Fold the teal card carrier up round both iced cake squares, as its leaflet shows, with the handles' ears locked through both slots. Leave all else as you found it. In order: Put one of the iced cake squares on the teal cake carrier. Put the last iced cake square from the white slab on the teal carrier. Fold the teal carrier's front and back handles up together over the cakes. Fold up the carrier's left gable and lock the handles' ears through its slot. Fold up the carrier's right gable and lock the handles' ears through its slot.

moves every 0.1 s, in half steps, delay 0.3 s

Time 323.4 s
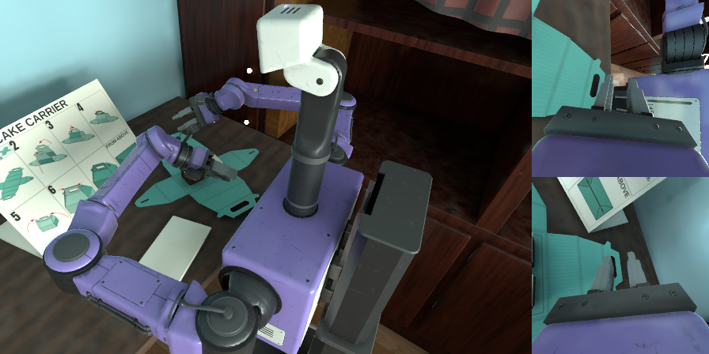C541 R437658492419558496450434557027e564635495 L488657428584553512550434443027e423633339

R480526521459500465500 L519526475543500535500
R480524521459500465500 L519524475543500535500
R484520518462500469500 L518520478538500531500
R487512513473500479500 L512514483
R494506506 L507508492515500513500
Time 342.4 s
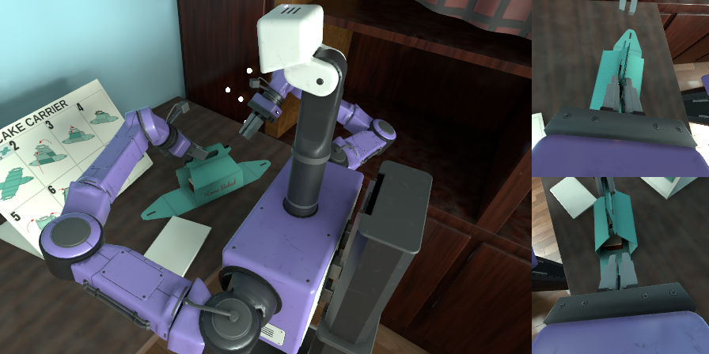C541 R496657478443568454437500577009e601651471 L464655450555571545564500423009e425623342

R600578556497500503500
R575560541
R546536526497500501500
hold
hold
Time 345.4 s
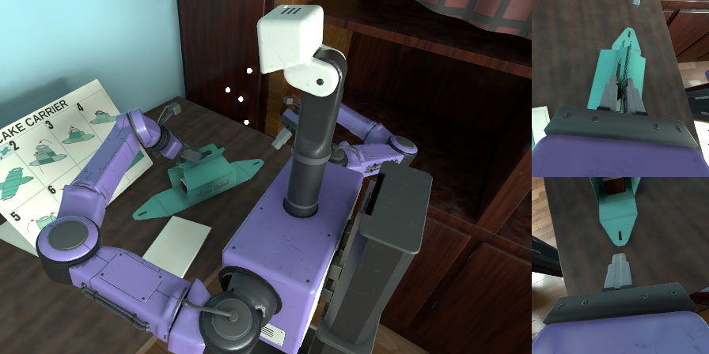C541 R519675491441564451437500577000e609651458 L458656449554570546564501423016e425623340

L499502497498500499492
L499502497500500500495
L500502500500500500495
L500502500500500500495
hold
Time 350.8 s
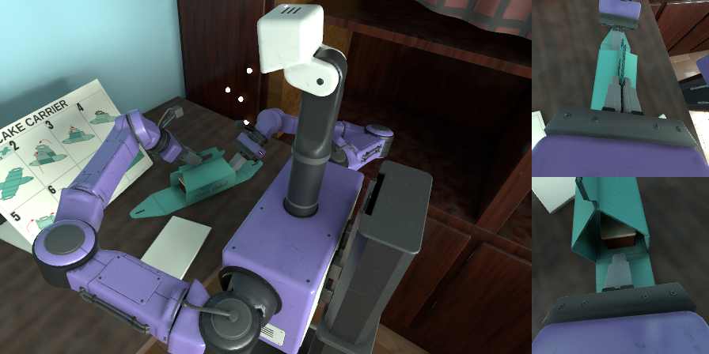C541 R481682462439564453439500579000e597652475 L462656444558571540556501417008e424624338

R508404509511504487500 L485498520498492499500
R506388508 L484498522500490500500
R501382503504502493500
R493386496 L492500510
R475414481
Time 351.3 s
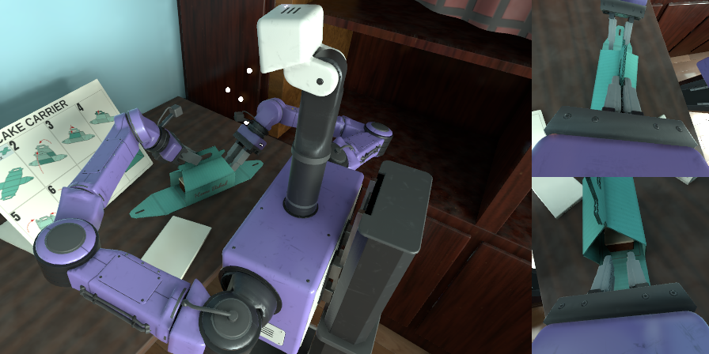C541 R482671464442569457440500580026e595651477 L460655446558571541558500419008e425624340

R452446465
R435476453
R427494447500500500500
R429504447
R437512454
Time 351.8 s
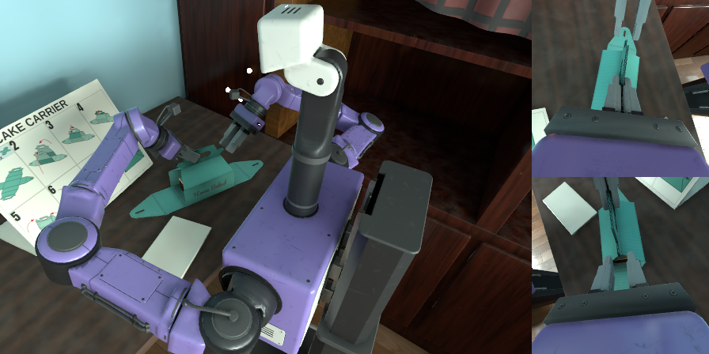C541 R477656460443571458440500580026e587646485 L459655447557571542560500420007e425624340

R456512467
R475508481
hold
R497500497500500500474
hold
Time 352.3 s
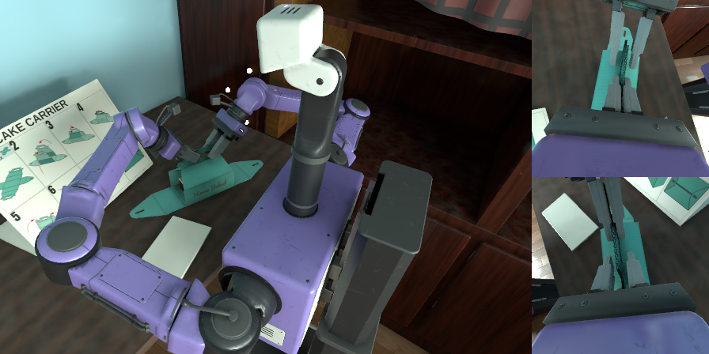C541 R466657452444571458440500580026e577639490 L459655447557571542560500420007e425624340

R500500500500500500500
hold
L500502500500500500515
hold
hold
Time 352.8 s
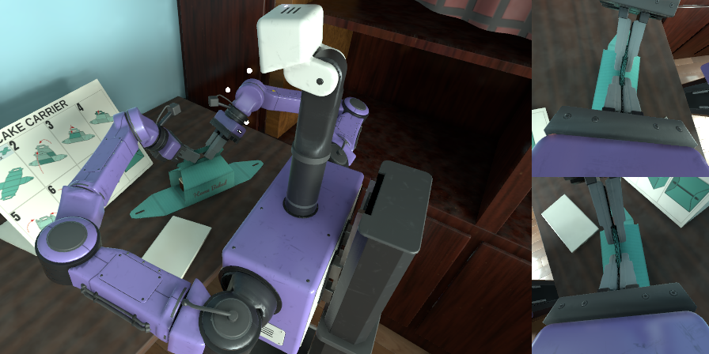C541 R466657452444571458440500580008e577639491 L459655447557571542560500420007e425624340

hold
L497496497
L478482484
L456468469
L433458453
L421460440501498498495
L413484431501494498500
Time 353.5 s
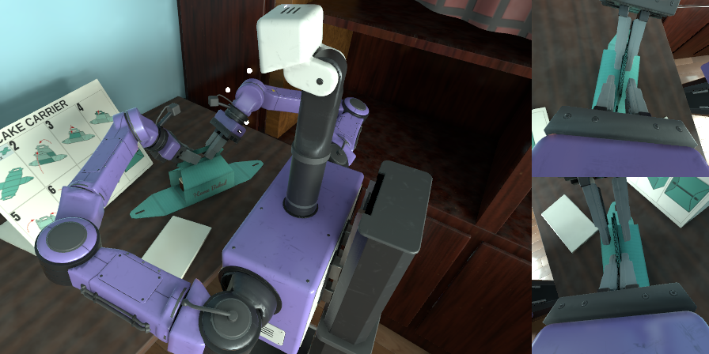C541 R466657452443571458440500580008e577639491 L458654446557571542560500420022e424623338

L409516426501488496496e478512413
L408546421503484497500
L408564421504482495496
L410572420504482495500
L410576420504480495500
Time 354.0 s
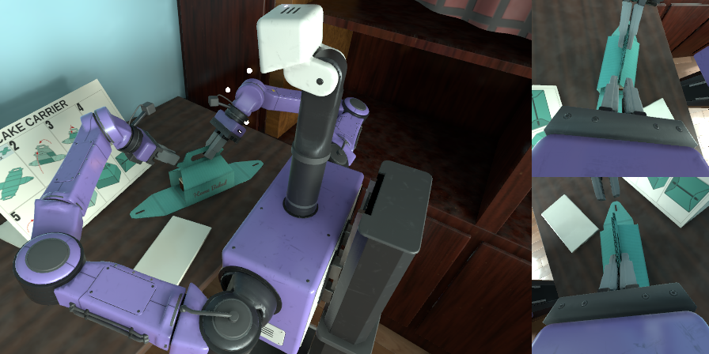C541 R466657452443571458440500580008e577639491 L443651434556570545563500422013e421624325

L411576418504480495500
L411576418504480495492
L411578418504480495500
L414574423503482497500
L435556443503486497500
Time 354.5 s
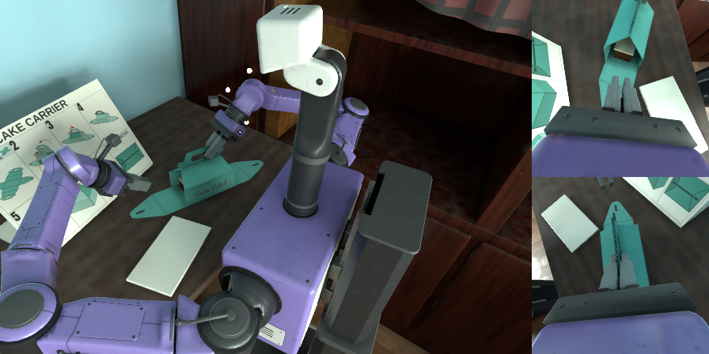C541 R466657452443571458440500580008e577639491 L426664419552566554572501431000e419632307

L461534466501492498500
hold
L495504496
hold
hold
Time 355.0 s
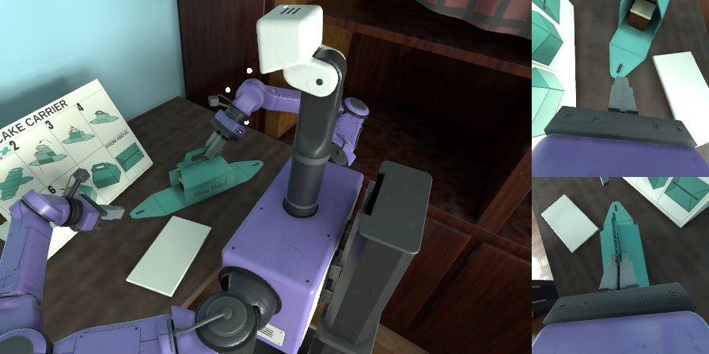C541 R466657452443571458440500580008e577639491 L414675407548564560578500438000e421637297

R507496504495500509500 L501508498
R516492509488500517500 L503516499
R525488514481500525500 L503526499
R528486518481500527500e567544457 L504526499
R523490514485500520500 L503522499
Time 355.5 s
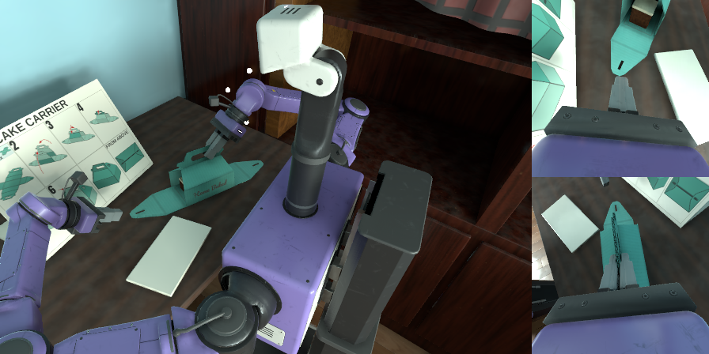C541 R466657452442569457440500580008e579640490 L413676407548564560578500438000e421637297

hold
hold
hold
hold
hold
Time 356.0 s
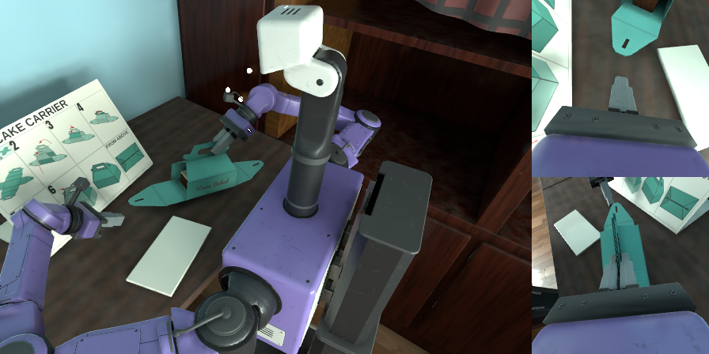C541 R470655454434557451440500580008e587646484 L414680407548564560578500438000e421639297

L513498517
L527498532
L541498547
R500502500501500498500 L546494551
R494506494505500491500 L544476544
R485512489512500483500 L539458536
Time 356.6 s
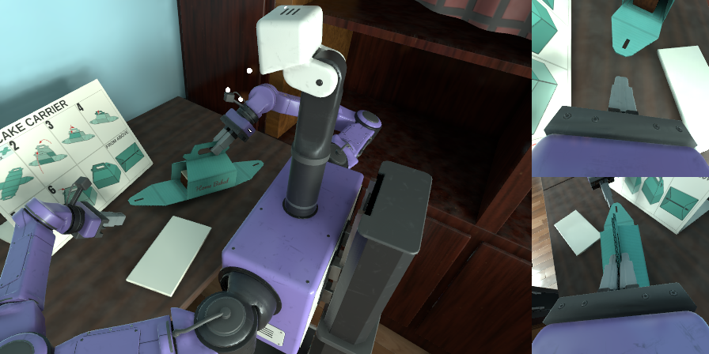C541 R470655454434557451440500580008e587646484 L416680409548564560578500438000e420639299

R478516484516500478500 L542446533
R476516484516500478500 L552444534
R482512486512500483500 L561448539
R489508490508500490500 L566454543
L569462546
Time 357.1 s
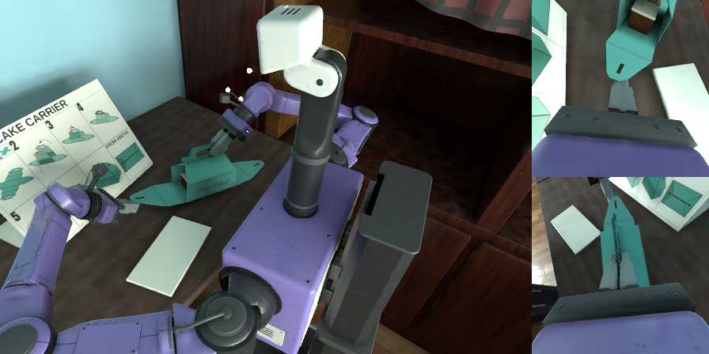C541 R468656453439565455440500580008e581642488 L423674417548564560579500438000e419636303

L571468546
L569478548
L565484545
L548490535
hold
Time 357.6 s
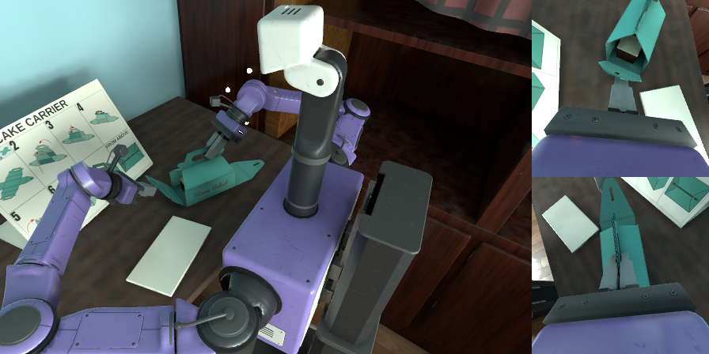C541 R466657452443570458440500580008e578640490 L436666425547564560578500438000e419633310

hold
hold
hold
R498502499
hold
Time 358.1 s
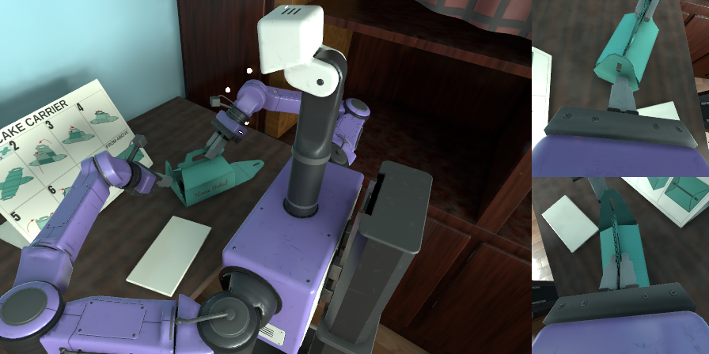C541 R466657452443570458440500580008e578640490 L443664431547564560579500438000e419632314

R499502497 L502500501
L506500502
R501502496 L507500504
R501504496 L509500505500502500500
L512500508
L514500509
L516500509
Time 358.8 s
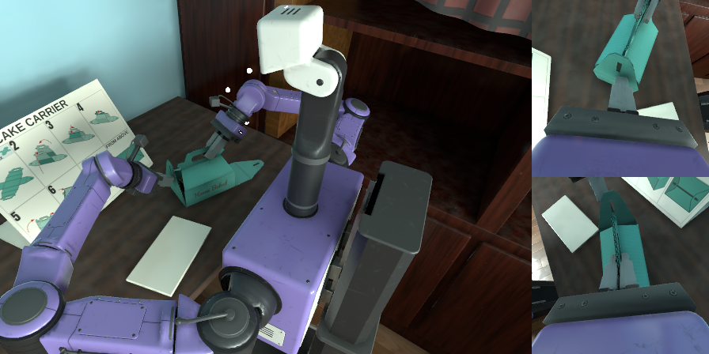C541 R466657451443570458440500580008e578640490 L444664431548564560578500438000e419632314

R501502498 L514500509
L512500508
L510502508
hold
hold
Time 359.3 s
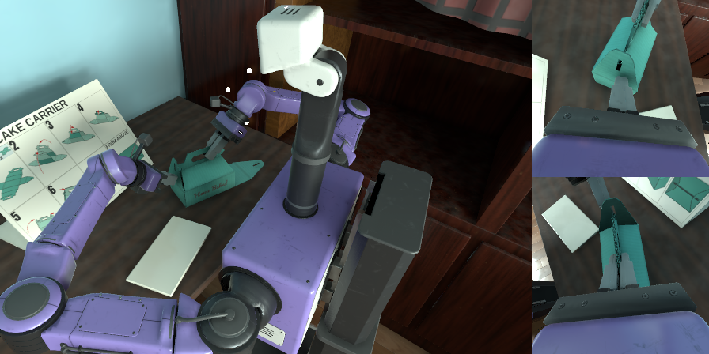C541 R466658451443570458440500580008e578640490 L446664433548564560578500437000e419631316

hold
hold
L503502503
L506504506
L510506508
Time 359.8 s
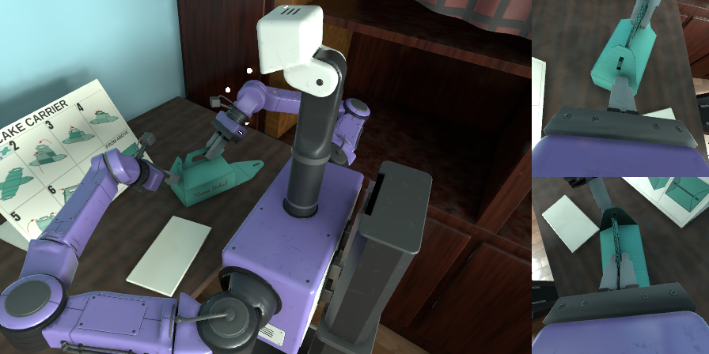C541 R466658451443570458440500580008e578640490 L447665433548564560578500437000e419631317

L511506510
L508506507
L501504503
L481498487e500492487
L460486474499502502514
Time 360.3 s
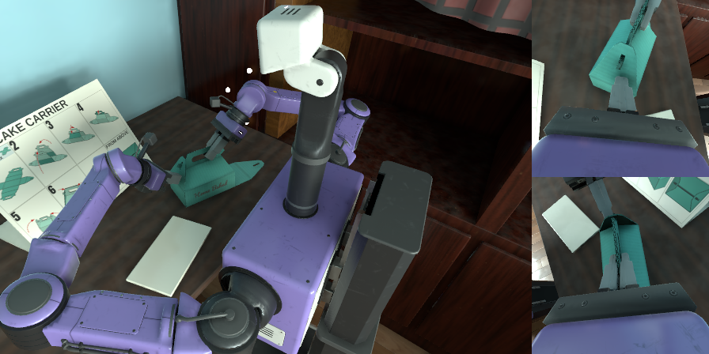C541 R466658451443570458440500580008e578640490 L448665434548564560578500437000e419632318

L454456474497514503510
L464422488494528506511
L489392509491540510500
R500502500 L512380529490544511506
L545390548493534508500
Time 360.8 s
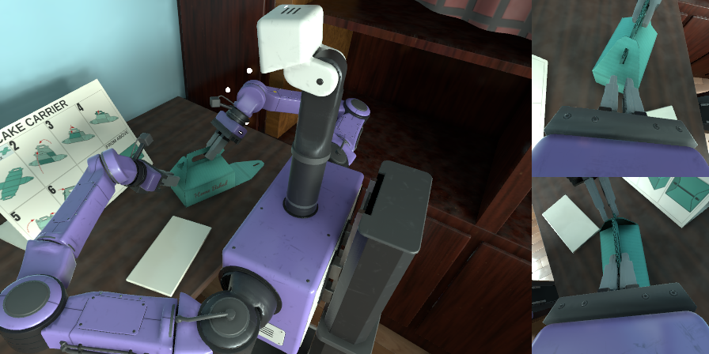C541 R466658451443570458440500580008e578639490 L444663431549565558576500435010e419629316

L571412559496522505500
L567444552
L546470532499506502500
hold
L505496504500500500500
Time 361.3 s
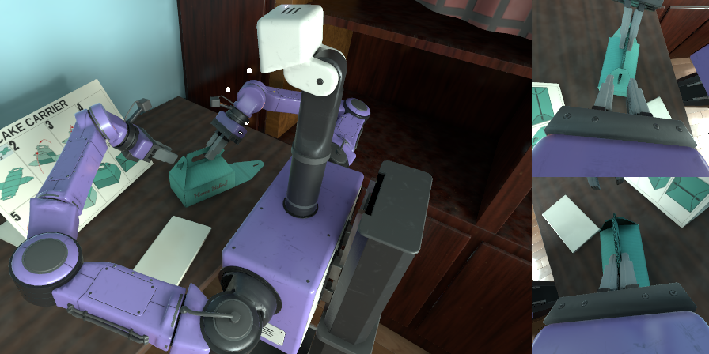C541 R466658451443570458440500580008e578639490 L449643438557570543560500420026e424618333

hold
hold
R500502500501500498514
hold
hold
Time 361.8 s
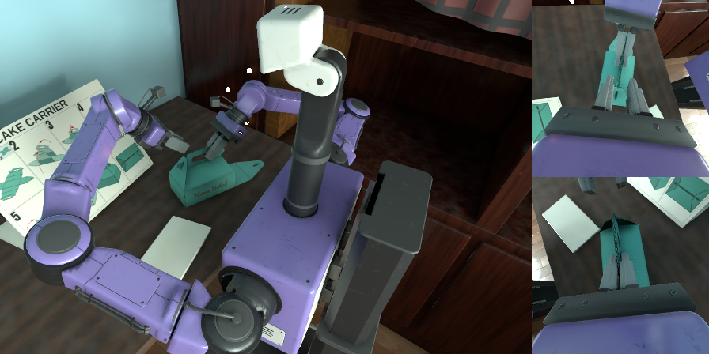C541 R466658451443570458440500580008e578639490 L453641441557571542559500419026e425617335

hold
R504496501
R521480513
R539462528 L503500503
R558446542 L519506513
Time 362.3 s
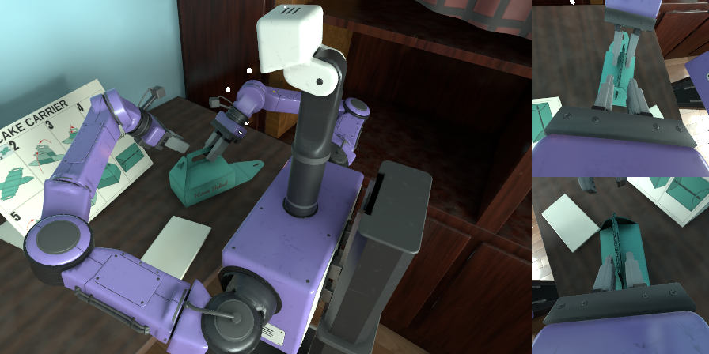C541 R466658451443571458440500580022e577639490 L452641441557571542559500419026e425617335

R570444548500500500497 L538514525
R579466553497500501500 L549528531
R584492557497500501497 L546540532
R588524558497500503500 L540548526
R589544557497500503496 L531554521
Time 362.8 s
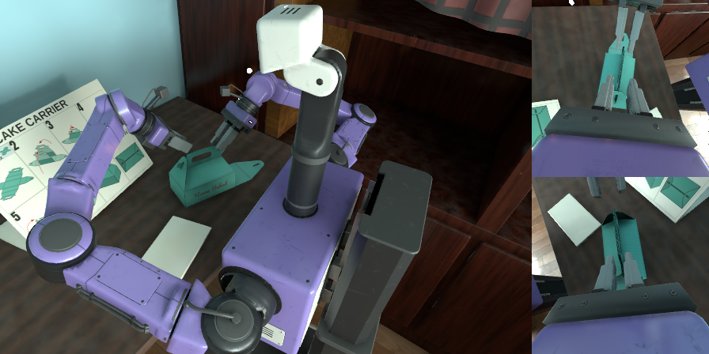C541 R476650458443571458441500580019e585644486 L456642444557571542559500419026e426618338

R589558555497500503500 L528556518
R589564555497500503497 L524556516
R589568555497500503500e562530413 L517546512
R589568555497500503500 L512532508500500500488
R589568555497500503500 L505518504
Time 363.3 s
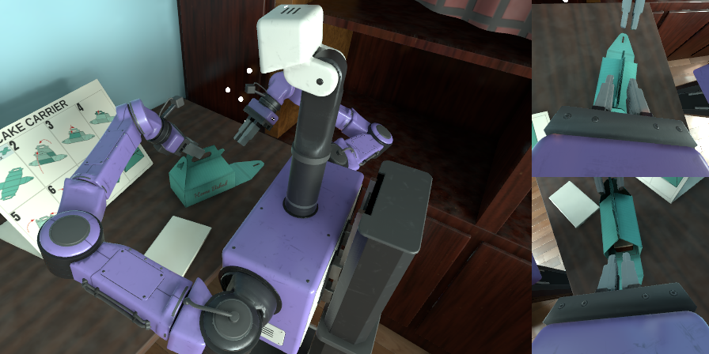C541 R492657469441568457441500581007e598654473 L463652448557571542559500419026e426622342

R589568555497500503493 L502508501500500500475
R589568555
R584564553497500503500
R563548540
R539530523
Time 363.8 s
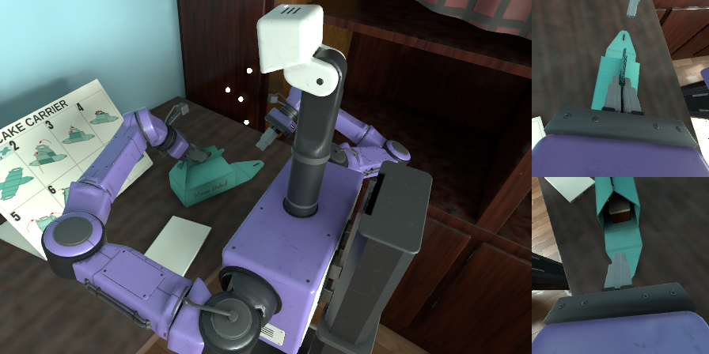C541 R508669479439565455441500581000e608658458 L464656449557571542559500419008e426624343

hold
hold
hold
hold
R500508500 L492496493505498491500
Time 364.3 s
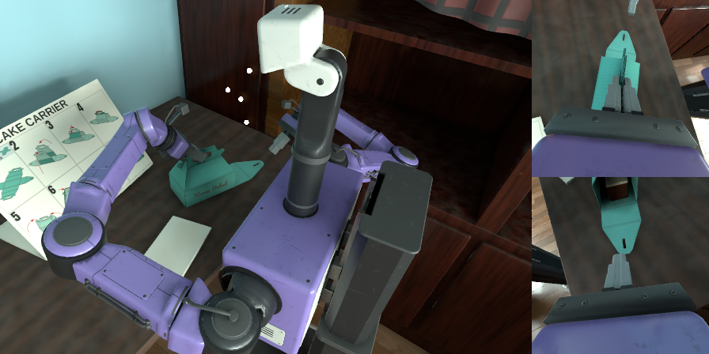C541 R516675484438564454441500581000e610657453 L464656449557571542559501419008e426624343

R498518499 L483490488510498482500
R495524496 L475482481516500476500
R488526492 L471480480518500472500
R475520481 L477486482514500477500
R461512472 L485492489
R451500465 L495498496502500494500
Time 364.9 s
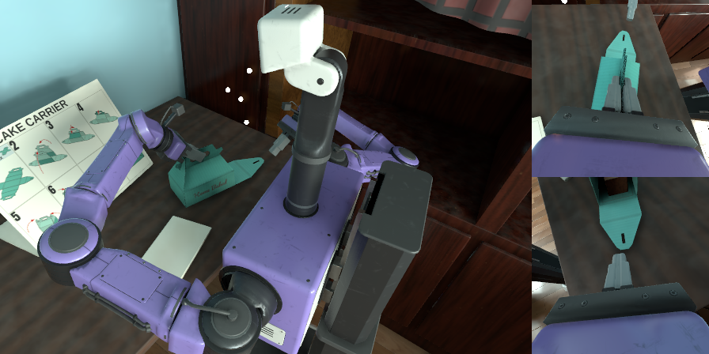C541 R516678484438564454441500581000e610658453 L462654448562564546559501419008e423628338

R447488462 L502504501497500501500
R453470464 L510510508491500510500
R459452465 L519516513486500517500
R457444463e487500527 L524520516482500522500
R450444458e482496536 L524520516485500520500
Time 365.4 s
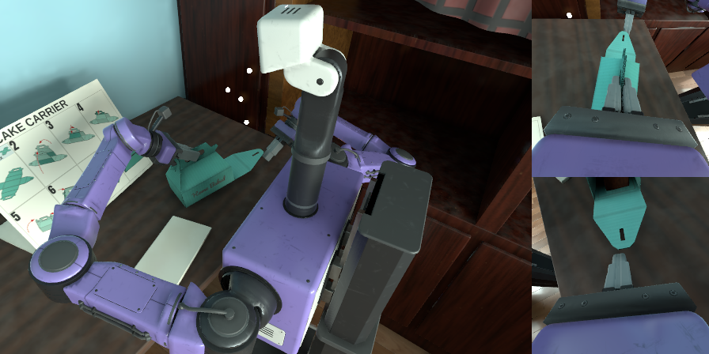C541 R509679479438564454441501581000e608660455 L460653446566558548559501419008e422630337

R442452452 L517514512489500515500
R437458448 L510508508
R433466447
R433472448
R437480454
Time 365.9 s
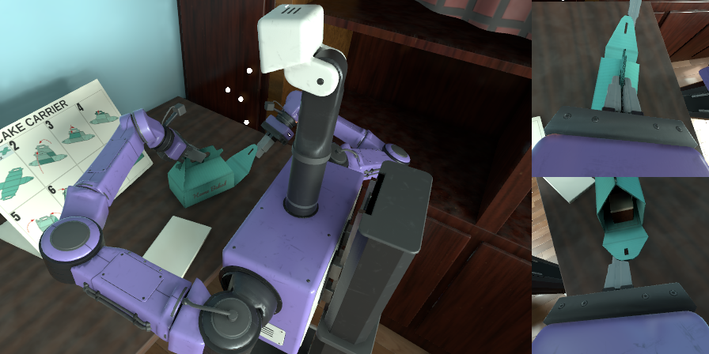C541 R500669471438565455441500581000e605660462 L464656449558570543559500419007e425624342

R444486459
R454492466
R464496474
R473498481
R480500485
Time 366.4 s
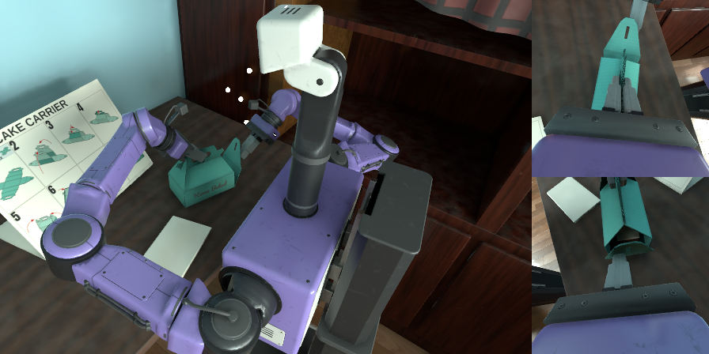C541 R488665462439565455441500581000e599658471 L464656449557570542559500419007e426624342

R483500488
R488502492
R491502495
hold
hold
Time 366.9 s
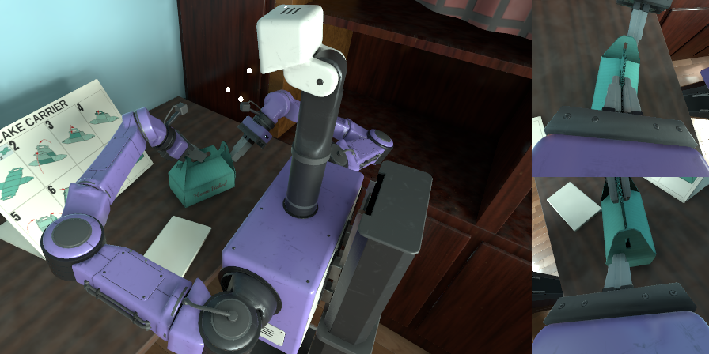C541 R484665458438564455441500581000e596656474 L464656449557570542559501419007e426624342

hold
hold
R496502499
R492502498
R489504496
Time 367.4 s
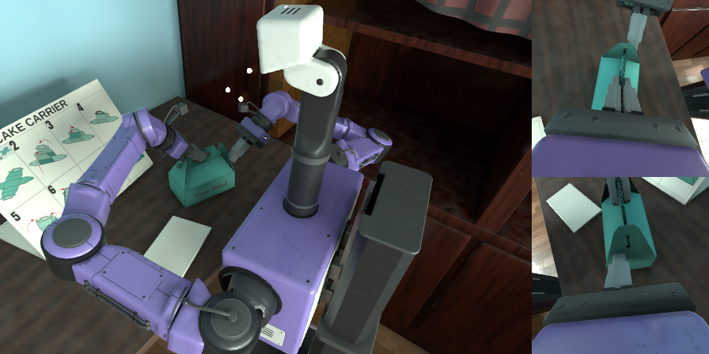C541 R483665458438564455441500581000e596656474 L464656449557570542559501419007e426624342

R487504496500498500500
R487504496
R489504496
R490504497
R496502501
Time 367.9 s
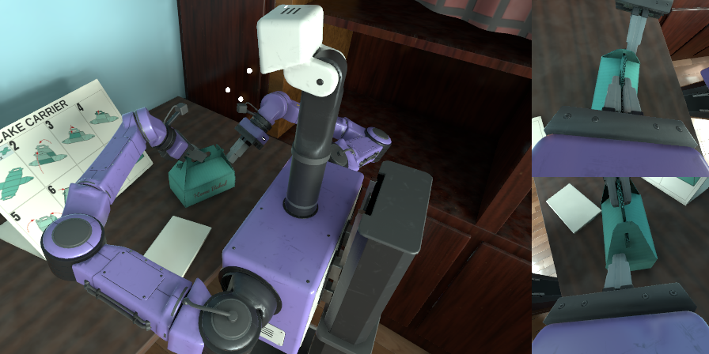C541 R481665457439564454441500580000e595655476 L464656449557570542559501419007e426624342

R515498513
R537492527500500500515 L504504501497500501519
R555480533
R564468529500500500523 L503496499498500499527
R562458516 L492466491500500500500e502476494
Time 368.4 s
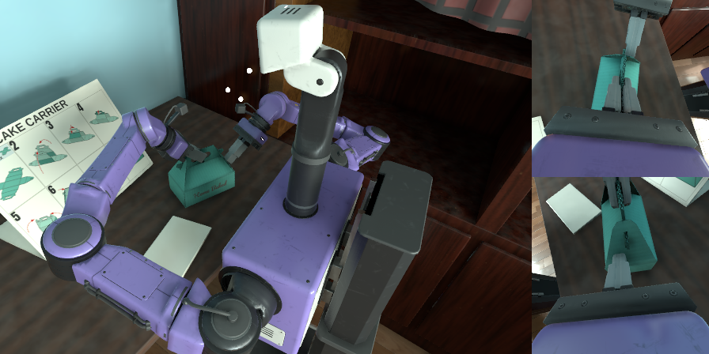C541 R482665458439564454440500580012e595656475 L464656449557570542559500419015e426624343

R559452507500500500520 L480434483500500500516
R556448502 L462412469
R557448500500500500519 L447406455500500500518
R556446497 L428418436
R556446497501500498520 L413436419500500500518
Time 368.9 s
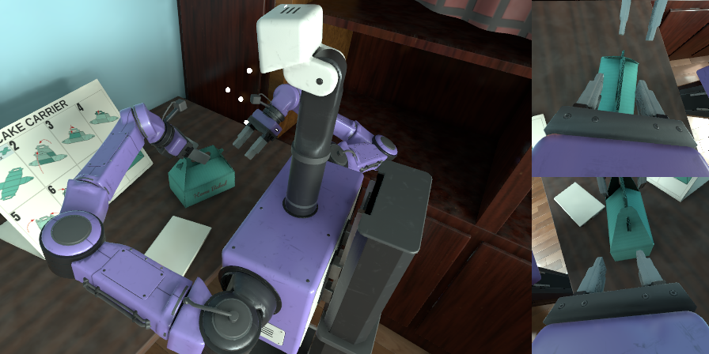C541 R493658462438564454440500580055e600660468 L462650447557571542559500419058e426620341

R554446497e511500487 L402450407
R551450498 L403460405500500500500
R539462498500498500500 L425472427
hold
R511490499
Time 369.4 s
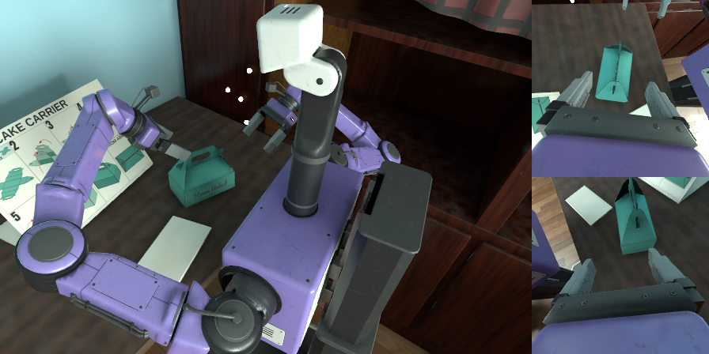C541 R504648462438564455441500581094e602661465 L447637433557571542559500420094e423616328

L494500494
hold
hold
hold
hold
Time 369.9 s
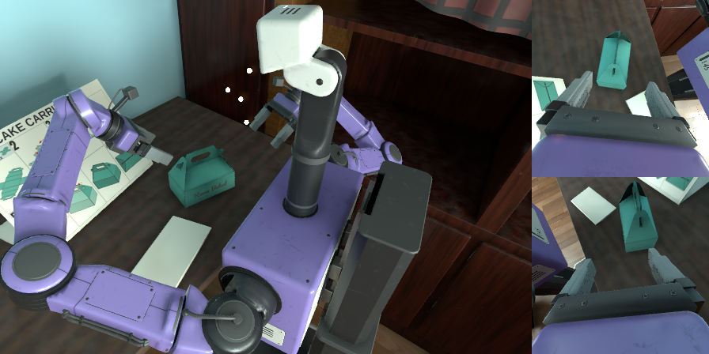C541 R506645462439564454440500580094e603661464 L441635428557571542559500420094e423616324

hold
hold
hold
hold
hold
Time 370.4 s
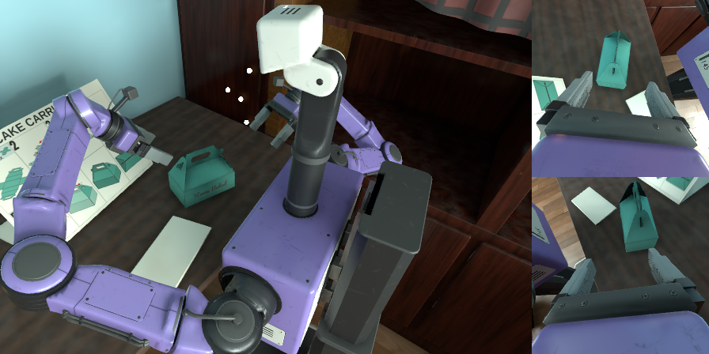C541 R506645462439564454440500580094e603661464 L441635427557571542559500419094e423616324

hold
hold
hold
hold
hold
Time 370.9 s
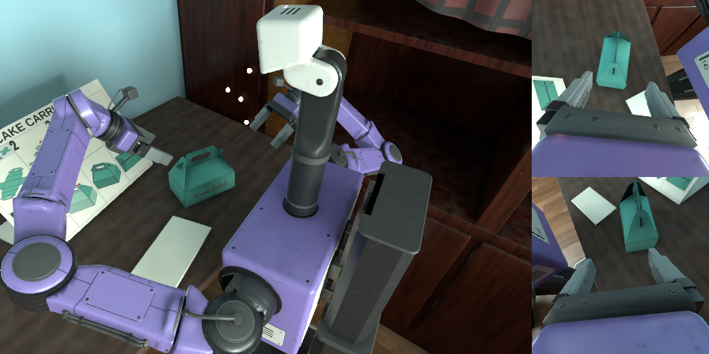C541 R506645462439564454440500580094e603661464 L441635427557571542559500419094e423616324

done
